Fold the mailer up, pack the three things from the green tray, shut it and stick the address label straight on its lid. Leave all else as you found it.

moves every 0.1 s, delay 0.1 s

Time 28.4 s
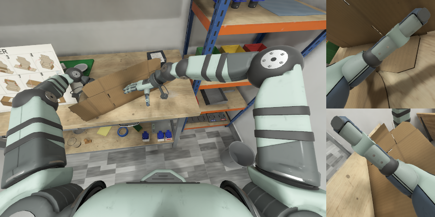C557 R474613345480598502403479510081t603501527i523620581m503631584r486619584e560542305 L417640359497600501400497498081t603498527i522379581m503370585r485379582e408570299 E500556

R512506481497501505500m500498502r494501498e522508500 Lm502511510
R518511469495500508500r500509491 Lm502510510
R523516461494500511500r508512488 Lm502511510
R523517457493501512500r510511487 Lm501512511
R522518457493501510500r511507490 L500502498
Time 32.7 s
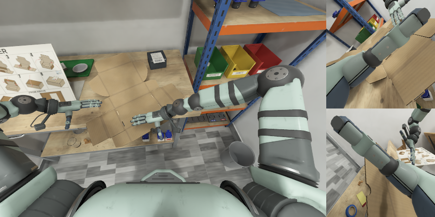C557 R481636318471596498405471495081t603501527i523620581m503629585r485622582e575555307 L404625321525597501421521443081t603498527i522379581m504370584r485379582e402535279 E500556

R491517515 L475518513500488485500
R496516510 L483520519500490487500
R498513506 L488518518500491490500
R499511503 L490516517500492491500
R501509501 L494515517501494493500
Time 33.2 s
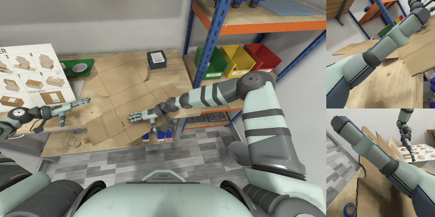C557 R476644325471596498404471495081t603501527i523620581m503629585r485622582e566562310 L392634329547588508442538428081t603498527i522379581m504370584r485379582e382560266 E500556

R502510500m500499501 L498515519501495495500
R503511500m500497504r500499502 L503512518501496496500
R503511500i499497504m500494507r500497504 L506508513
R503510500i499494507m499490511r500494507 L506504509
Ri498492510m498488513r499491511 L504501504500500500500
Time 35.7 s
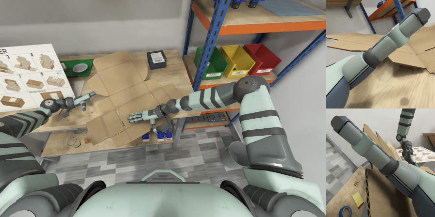C556 R475647326466594499406466493081t603501527i522621581m503630584r485622582e566566311 L408637348561579504453540421081t603498527i522380581m504370584r485379582e384574275 E500556

Ri499494506m498491509 L516480489483503485500
Ri499494506m499493507r503491509 L515483489482502486500i500500501
Rr503492508 L514485489481502487500i500501502
Ri499493507m499493507 L513486489481502487500
Rm499492508r503492507 L513487488481502487500
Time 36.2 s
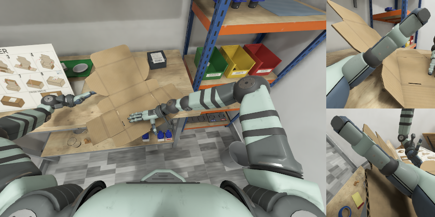C556 R475647326466594500406466493081t603501527i523621581m504630584r485622582e566566311 L416627342579559480459525412081t603498527i522379582m504370584r485379582e383575273 E500556

Rm499491509r502493507 L514489487481503488500i501497495
Ri498492508m498490510 L515490486482504489500
Ri498491509m498489511r501494506 L515494483486506492500i502496495
Ri497491509 L516499479491509496500i502496494
Rm497490510r500494507 L516504480500509502500i503496494
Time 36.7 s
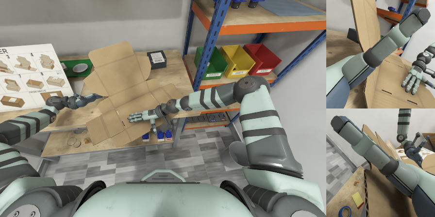C556 R475646326466594499406466494081t603501527i523620581m504630585r486622582e566566311 L424621333586528458455503411081t603498527i523377578m504370584r485379582e382578270 E500556

L515506482510507507500i502497494
Ri497493508r500493508 L513506485516504511500e502466500
Ri497493507r501494506 L510507486518503514500i499500500e503461498
Ri498493507m498491510r501498502 L509509486518502515500i499502503
Ri499500500r501500499 L508510488518502515500i498503506m500499499
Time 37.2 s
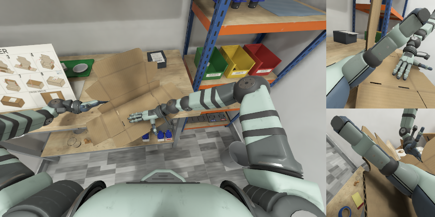C556 R476647326465594500406465493081t603501527i522620582m503629585r485622582e567567311 L430625325576549458446512417081t603498527i524373572m504370584r485379582e382564270 E500556

Ri500504495m499491510 L506511490517503515500i498505508m500497496
Ri501504495m499492509r502498502 L504511492517503516500i498506508m499496493
Ri501504494m500494507r502495506 L503511494517503516500i499509511m500498496
Ri502503494m499496505r502492510 L501511495517504516500i501510512m500501501
Rm498498503r501492509 L500510496515504514500i503511511
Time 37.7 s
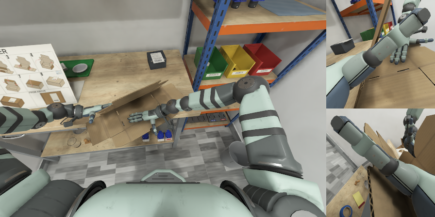C557 R476647326466594499406466494081t603501527i523625576m504632581r486624578e566567311 L431632321553582479436522426081t603498527i521378580m503368581r485379582e388546272 E500556

Ri500499501m498500500r500490511 L500508497512504512500i504510509
Ri499498503m497501499r499489512 L500506497508503509500i505507506m500499498
Rm497501499r498489512 L501505497i505508508
Ri499500500m497500499r497489512 L502504497500501502500i506509509
Ri498500499m498499501 Li506510510
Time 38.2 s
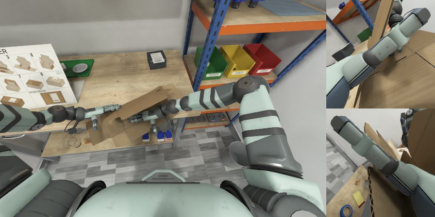C556 R476647326467594499406467494081t603501527i523624577m502634579r485625578e566566311 L430635321539592492430524432081t603498527i522378579m504371586r485379582e393540274 E500556

Ri499501499m500500501 L502502497i506511511
Ri499502497m502501499r498490511 Li506512511
Ri500502497m505501499r499490510 Li505512511
Ri501501499m506498503r499491510 L502502497499502501500
Ri501497504m505496505r500490511 Li504511510
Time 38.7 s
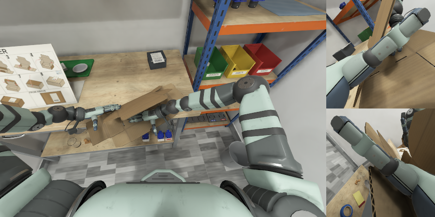C557 R476648326467594500406467494081t603501527i522626574m504635578r485625577e566566311 L430635321539592493431524432081t603498527i523379580m504371586r485379582e393540274 E500556

Ri500496506m503495506r500489512 Li504510510
Ri500494508m501493509r499489512 Li504508509
Ri499491510m498489513r498489512 Li503508508
Rm496489513r498489512 Li503509510
Ri499490511m495488513r498488512 Li503508509
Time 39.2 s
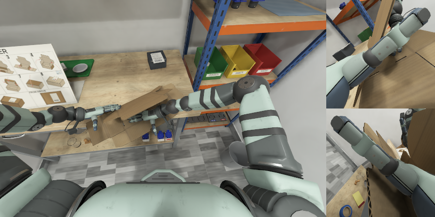C556 R475647326466594500406466494081t603501527i522622579m505632582r485623580e566566311 L430635321539592493431524432081t603498527i523378580m504371586r485379582e393540274 E500556

Ri500490510m495488512 Li503508508
Ri501490510r499491509 Li504503503
Ri502490510r500492508 L502503498i506499498
Rr501493506 Li507496495
Ri503491509m498490510r502495505 Li507497494
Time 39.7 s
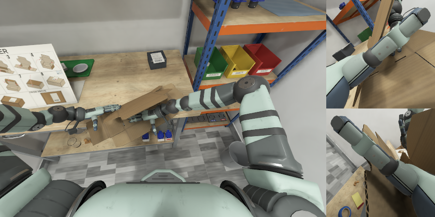C556 R475646326465594500406465493081t603501527i522620582m503629585r484621583e566566311 L430635321539592492430524432081t603498527i523377578m504371586r485379582e393540274 E500556

Ri503491508m498491509r502496504 Li506497495m500496495
Ri503493507m499491509r502497503 Li503503503m501496494
Ri502494506m498492508r502498503 Li499509512m501496493
Rr501498503 Li496509512
Ri500494506m496491509r500497503 Li494509511m500499499
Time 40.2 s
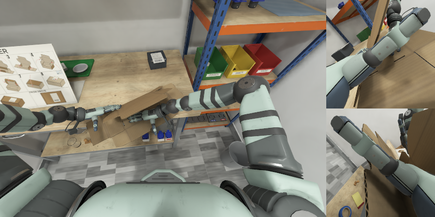C556 R475647326466594499406466494081t603501526i523621580m505630584r486623581e566566311 L430636321538592492430523433081t603498527i525375574m504367581r485379582e394540275 E500556

Ri500494506r499498502 Li493510511m500501501
Ri499493507m495489511r498499500 L500500500497500498500i494509510m500502502
Ri499492508m495488512r498497502 L499498501493499495500i496507509m500503504
Ri499490510r498496504 L499493503487497490500i501505506m500503503
Ri500490510m496488512r499495506 L499488505481496484500i505504506
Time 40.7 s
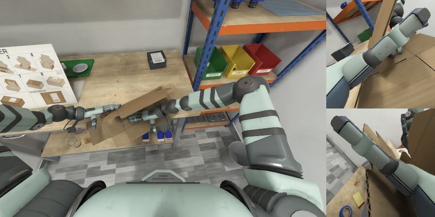C556 R475647326466594499406466494081t603501526i522622580m503631583r484623580e566566312 L430635321542590489431524431081t603498527i518379580m504369583r485379582e392541274 E500556

Ri501491509m497488512r500495506 L498485507478496481500i509504505
Ri503492509m498488512r502496506 L496486508477496481500i510503503
Ri503493508m499488512r503496505 L495487510477497481500i509501499
Ri504493508m500488512r503495506 L493488513477497481500i504496494
Ri503491509r502496504 L491491514479496483500i496495494
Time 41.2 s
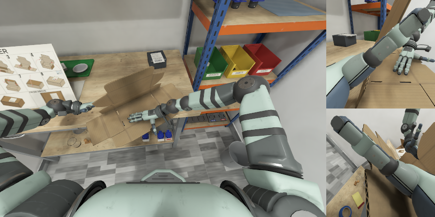C556 R475647326466594500406466494081t603501526i523621581m504630584r486622582e566566311 L429626325573555460445514417081t603498527i530384586m504372585r485379582e384558271 E500556

Ri502493507r501503497 L490492515482496486500i491495494
Ri501497504m497488512r499504494 L487494515487496490500i491495494
Ri499497502m495488511r497504494 L482497513495495497500i497495494
Ri498498502m494488512r496504494 L477501508504497504500i501497495
Ri497498502m493488512r496504494 L472505497512502511500i502499498
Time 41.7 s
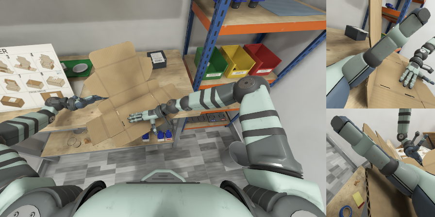C556 R476647326466594499406466494081t603501526i523622579m504631583r485624579e566566311 L421623332584532457454503411081t603498527i521378580m504372585r485379582e381577269 E500556

Ri498494506r497504494 L468509488517507517500i501502502
Ri499491510m495488513r501499501 L466511485518509519500
Ri501490511m497488513r502496505 L466512484518508519500
Ri503492509m499488513r503497505 L466512483518508520500
Ri504491510m500490512r502500499 L470510484516508518500
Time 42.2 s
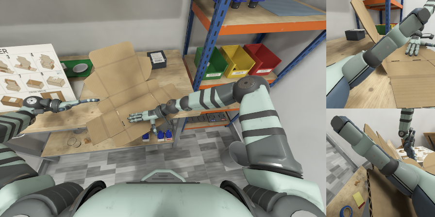C556 R476647326466594499406466493081t603501526i521622579m502631583r484624579e566566311 L401630326562569464440512421081t603498527i522379581m504372585r485379582e381572269 E500556

Ri505491510m501491510r502503495 L478507488511506513500
Rm500492509r501504494 L487505492507504508500
Ri503489511m499494507 L495502496
Ri501492509m497495507r499502496 L500500498
Ri499494507m495494507r499498502
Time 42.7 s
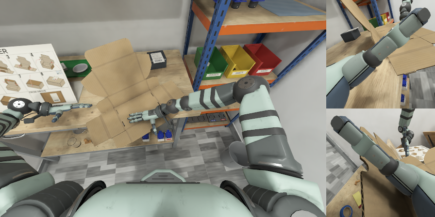C556 R476647326466594499406466494081t603501526i525621581m506632581r486627575e566566311 L391633321546584472431513428081t603498527i522379581m504372585r485379582e382568270 E500556

Ri498496504m494495506r498497504
Ri497500499m493498502r497498503
Ri497501498m493501498r498501498
Ri498498502m494503495r499503495 L501501499
Ri499493508m496503495r500503495
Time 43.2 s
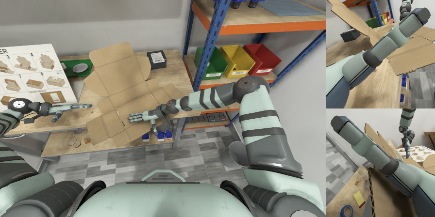C556 R476648326467594499406467494081t603501526i521625575m502634579r483626577e566567311 L391633321546584471431513428081t603498527i522379581m504372585r485379582e382568270 E500556

Ri501490512m499501498r502504494
Ri503490512m505499502r503503495
Ri503490512m505495507r503501498
Ri502489512m508490513r501496506
Ri500489512m508489514r498493510
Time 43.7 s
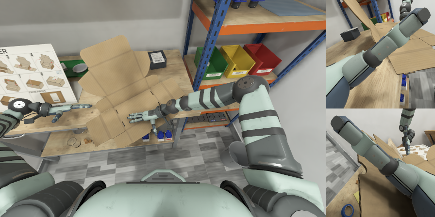C557 R476648326468595499406468494081t603501526i525623578m503635577r487629572e566566311 L391633321546584471432513428081t603499527i522379581m504372585r485379582e382568270 E500556

Ri498489511m507489513r496493510
Ri496490511m505488513r495495506
Ri494489511m503488513r494499501
R505508498i493490510m502488512r495500498
R505506498i493490510m500488512r497501497 L502499499
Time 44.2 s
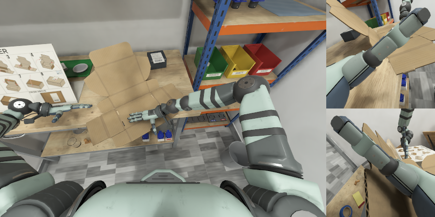C556 R476647326466594499406466494081t603501526i523622580m505631583r482624579e566566311 L391633321546584471432513428081t603499527i522379581m504372585r485379582e382568270 E500556

R505502498i493490510m500488512r502504494
R505499499i495490510m500488512r506505494
R505492499i497491508m502488511r505503496
R505484498i500494506r502499502e504485497
R511481488499502499500i504500500m503495504r500495506 L506499495502501503500
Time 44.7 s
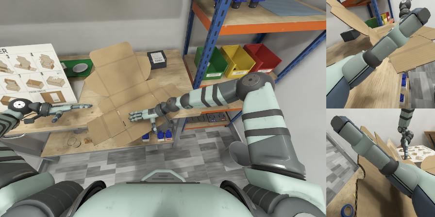C557 R477643326469595499405469494081t603501526i518614588m504623592r486626576e567563310 L392633321546584471432513428081t603499527i522379581m504372585r485379582e382568270 E500556

R520482475497504502500i505506494m502505495 L509497489504502505500
R530490462495506505500i503507493m500509492 L511492484506503507500e518461515
R536499453494508507500m498508493 L512491480508503509500e524454516
R539504449493508507500m498504496 L511491479508503511500e527456514
R538505449493508507500 L510493479508503511500e526461509
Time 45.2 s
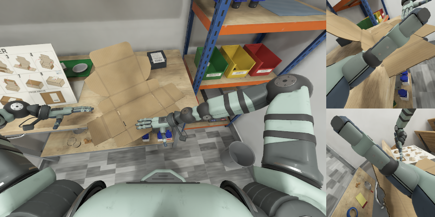C557 R488638310463593495407463505081t603501526i523620582m505627587r485622582e584560305 L395631316535591477427512432081t603499527i522379581m504372585r485379582e390551277 E500556

R530503458494507507500 L508495483507502509500e520472505
R521502470496505505500 L505496488505502507500e514482502
R511502483497502502500 L502498493
R504501494 L501500497
R500500499500500500500
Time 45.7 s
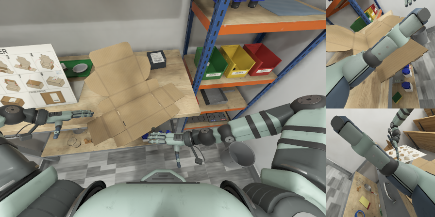C556 R502640291453588492413455520081t603501526i523620582m504628586r485622582e602568294 L397629309520597487423507436081t603499527i522379581m504372585r485379582e399537280 E500556

R500500500
R501500499
hold
hold
R502500499 L501498498
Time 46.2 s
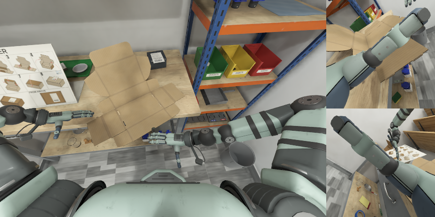C557 R502640291453588492413455520081t603501526i523620582m504629586r485622582e603568294 L397629308520597486423507436081t603499527i522379581m504372585r485379582e400537279 E500556

hold
hold
R501500499 L511495496498499504500e514486503
R501501500 L523491493494497508500e532472506
R503502500 L538486493491496512500e554465512
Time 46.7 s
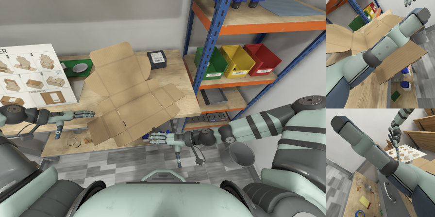C557 R503640291453588491413456520081t603501526i523620582m504629586r485622582e604568294 L401628307517597484424502435081t603499527i522379581m504372585r485379582e403534280 E500556

R504503500 L550484497489496514500
R504503500 L555488510490497513500
R503503500 L553493524492498510500
R501503500499499500500 L550497530493498508500
R500505500 L545500529494498507500
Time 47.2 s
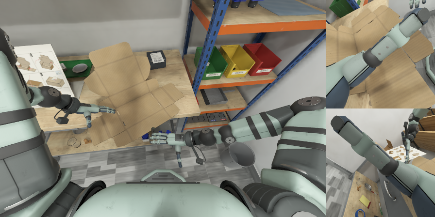C557 R503642291453588491413455519081t603501526i523620582m504629586r485622582e603569293 L426622313496594467431474433081t603499527i522379581m504372585r485379582e436520287 E500556

R500510500 L534507521496499505500
R500514500 L523514514
R499516500 L514518508500500500500
R498517500 L507520505
R497515501 L501518501
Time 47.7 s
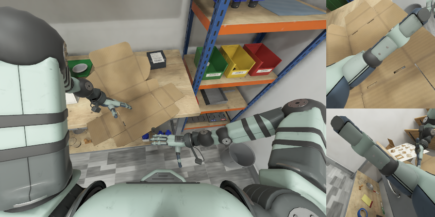C557 R504649292453588490412456519081t603501526i523620582m504629586r485622582e602573295 L441628323491592462433466434081t603499527i522379581m504372585r485379582e451524291 E500556

R496511503 L495515497
R495507505 L492512494
R494504508 L491514493m496504506
R492502511 L492512494m494504506r498504505
R491501514 L494510495m491506508r497508510
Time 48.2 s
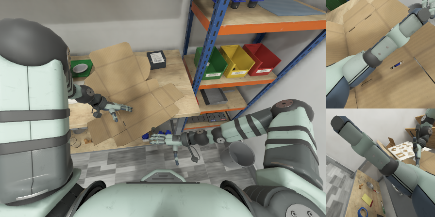C556 R501654296453588490412456519081t603501526i523620582m504629586r485622582e598578298 L439634323493594466432471433081t603499527i522379581m507365578r487374576e448528296 E500556

R490499515 L495509497m488511513r495510512
R490496514 Lr493511513
R492489510500500499500 Lm488511513r491512513
R494483508500498498500 Lm488512513r491511512
R494479510500494497500 Lm489512513r492509510
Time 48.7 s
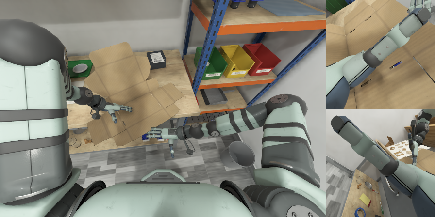C556 R497652302454588490412456519081t603501526i523620582m504628586r485622582e593576302 L439635323494595468431473433081t603499527i522379581m504366579r485375578e446528296 E500556

R492476513500491496500m499502498e491473504 Lr493508508
R491474518502490495500m499503496r499502499e488473504 Lm493512513r497504505
R492475521504491495500m499504496 Lm498512513r502500501
R490479524507493495500m500501498r497505495 Lm502511513r507497497
R488484526510495496500m499500500r495506492 Lm505511513r511497496
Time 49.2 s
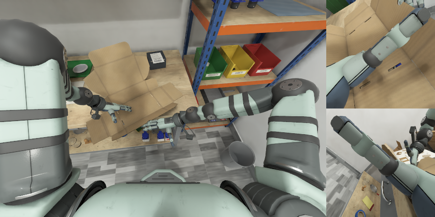C556 R494639310464592487407464502081t603501526i523620582m504630584r487619585e588562304 L438635323494595469431474432081t603499527i522379581m500366580r481375577e446528296 E500556

R486489527511496498500m500499502r492504494 Lm506511513r511498496
R485494528511497498500r489503495 Lm505511513r510500498
R485499528512497498500r488503495 Lm503511514r503501501
R485504527511498498500r488503495 Lm499511514r494500500
R487509524509498499500m500500499r489503494 Lm496511514r488500500
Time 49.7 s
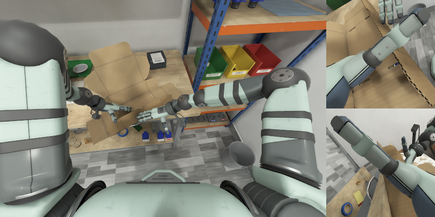C556 R488636323468595502406469488081t603501526i523620582m503630585r485620585e578556306 L438635323495594468433472431081t603499527i522379581m507364576r494373575e446529296 E500556

R491511520507499499500r492503494 Lm493511514r488500500
R495508513504500499500m500502498r497504494 Lm493511514r488501500
R497505507502501499500m500503496r500504494 Lm494511514r489502502
Rr503504494 Lm498511514r491506507
Rm500504494r504503495 Lm501510514r495511513
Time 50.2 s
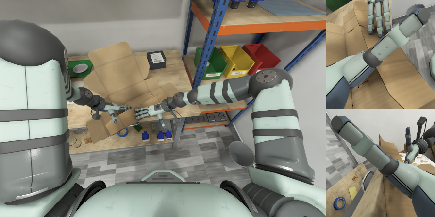C556 R484639332469594512406471481081t603501526i523620582m504629586r483627575e571558309 L438635323494594468432472432081t603499527i522379581m500364576r481372573e446529297 E500556

Rm499504494r504502497 Lm505510514r500510513
Rm497504494r502500500 Lm507511514r504510513
Rm495504494r499498504 Lm509511513r507510512
Rm493504494r496494509 Lm509511513r507510511
Rm493504493r493490513 Lm507511513r505509511
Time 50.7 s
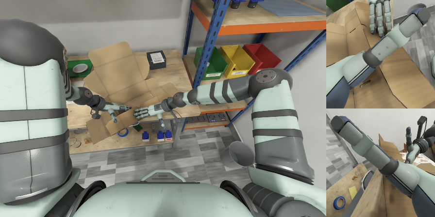C556 R484639331469594512406471482081t603501526i523620582m503633581r488628573e572558309 L438635323495595469433473431081t603499527i522379581m506366579r486375577e446528296 E500556

Rm496503495r491489513 Lm503511513r502511512
Rm502498503r490488513 Lm499511513r499511512
Rm505497506r491488512 Lm496511513r496510511
Rm505495507r493488512 Lm494511513r494512512
Rm503496505r495488512 Lm493511513r494512512
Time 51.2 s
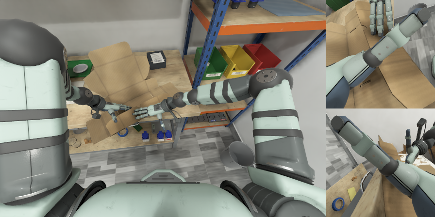C556 R484639331468594512406470481081t603501526i523620582m501633580r483624579e572558309 L438635324495595468433473431081t603499527i522379581m505366579r486375578e446528296 E500556

Rm501500500r498489512 Lr495512512
Rr500489511 Lm497511513r498512512
Rr502491509 Lm500511513r501511512
Rr502498503 Lm503511513r504511512
R502506502r502504495 Lm506511513r506511512
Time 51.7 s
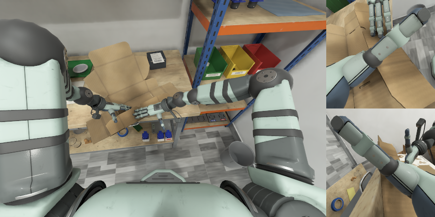C556 R483638332467594512407470481081t603501526i523620582m504630585r485622582e572558309 L439635324494595469432474432081t603499527i522379581m501366579r482376578e446528296 E500556

R504502497497502497500r500504494 Lm507511513r507511512
R505496491495503498500r498504494 Lm506511513r506511512
R508491483492504500500r495503494 Lm503511513
R511489476489504501500r493502495 Lm500511513r500511512
R513494473488504501500r492500499e520502493 Lm496511513r496511512
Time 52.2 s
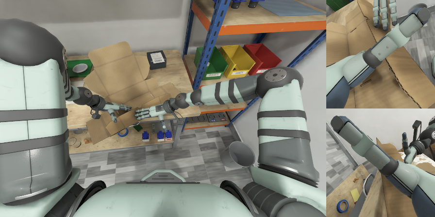C557 R487636326468595505406469488081t603501526i523620582m504630584r485628573e575556307 L438635323495595469433473431081t603499527i522379581m507366579r489375578e446528295 E500556

R514501472488504502500r493499500 Lm494511513r494512512
R514504475490503501500r497498502 L500506493m493511513r493512512
R513502480492502500500r503497504 L500502495m494511513r494512512
R511493488497500498500r506499502 L503493498m497511513r497512512
R511483496501498495500r505500500 L505482499494501504500m501508510r502511511e518493493
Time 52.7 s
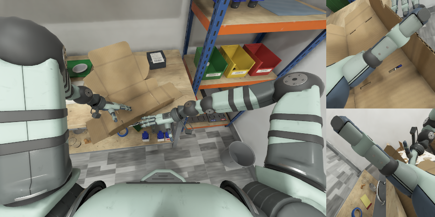C557 R494636312466594489406466499081t603501526i523620582m504630584r481623580e585557303 L439633323494594467432472432081t603499527i522379581m499369583r480379582e447527295 E500556

R511478500504497493500 L503471498498503504500m506502503r507507506
R512476500505497493500 L498460495503506503500m506495494r507496497
R512475501505497494500 L490452489509510503500m503495494r503492492
R511476501504497494500 L484450486513513503500m500495494r499492492
R508482501504498495500 L485460487511511503500m499495494
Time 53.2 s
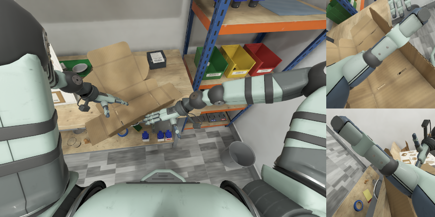C557 R501623313477597495403477492081t603501526i523620582m504630584r485622582e588543296 L438613321485596476427473438081t603499527i522379581m505373588r487382586e454517283 E500556

R505489501503499497500 L489474491507507502500
R502495501 L495488497504504501500m500499499
L498497500501501500500
R500500500 Lm500501501
R500500499
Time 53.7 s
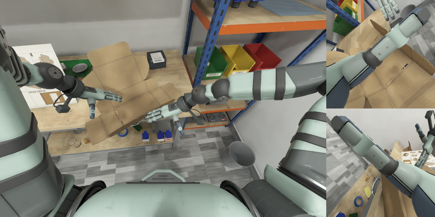C557 R503618314481598498402481490081t603501526i523620582m504630584r485622582e589538293 L434603318481597487421477443081t603499527i522379581m504369584r485379582e454510274 E500556

Lm500501501
Lm500501501
R499500499
L499501499
R499500499
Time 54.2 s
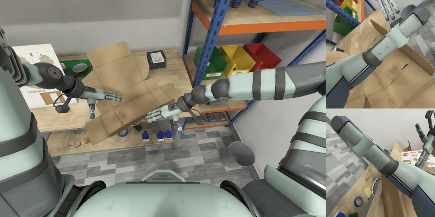C557 R503618314481598498402481490081t603501526i523620582m504630584r485622582e589538293 L434603318481597487421477443081t603499527i522379581m504371586r485379582e454510274 E500556

hold
hold
hold
R500498499 L500497499
R500492499e500494501 L500492499e501494503
R500484499e500486502 L500485499e501486504
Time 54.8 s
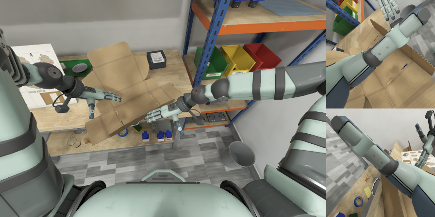C557 R503618314481598498402481490081t603501526i523620582m504630584r485622582e589538293 L433603318481597487421477443081t603499527i522379581m504371586r485379582e454510274 E500556

R500478499e500480501 L500478499e500480502
R500474499e500478499 L500473498e499478498
R500476499e500479500 L500476498e499479499
R500479498e499480501 L500479499e499480502
R500479499e499480501 L500480500e499481503
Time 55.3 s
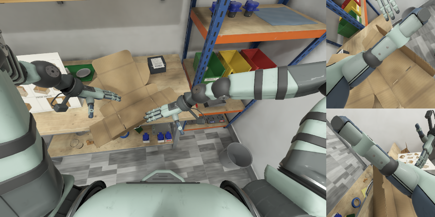C557 R503617314481598498402481490081t603501526i523620582m504630584r485622582e589538292 L433602318481597487421477442081t603499527i522379581m504371586r485379582e455511273 E500556

R500478500e499480501 L500479500e499480501
R500480499e499481501 L500480499e499481501
R500481498e499482501 L500481498e500481502
R500485498e498484503 L500485498e499483505
R500492499e498490504 L500492498e499489506
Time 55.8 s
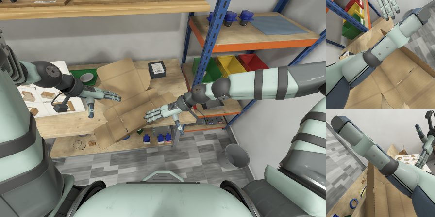C557 R503617314481598498402481490081t603501526i523620582m504630584r485622581e589537292 L433602318481597487421477443081t603499527i522379581m504371586r485379582e455509273 E500556

Re499498503 L500498499
hold
hold
hold
hold
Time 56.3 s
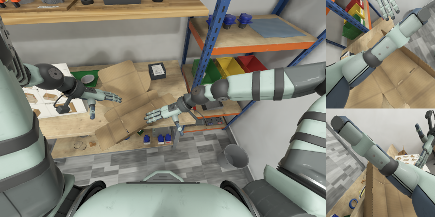C557 R503619314481598498402481490081t603501526i523620582m504630584r485623581e589538293 L433604318481597487421477443081t603499527i522379581m504371586r485379582e454510274 E500556

B502506505
B507519516
Rr500501498 B511532527
B512538532
B511534529
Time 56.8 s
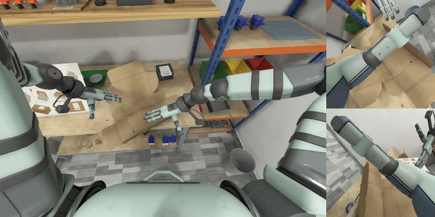C556 R501619314481598498402480490081t603501526i523620582m504630584r485622582e588538292 L432603319481597487422477442081t603499527i522379581m504371586r485379582e454510275 E500556

B508522519
hold
hold
hold
hold
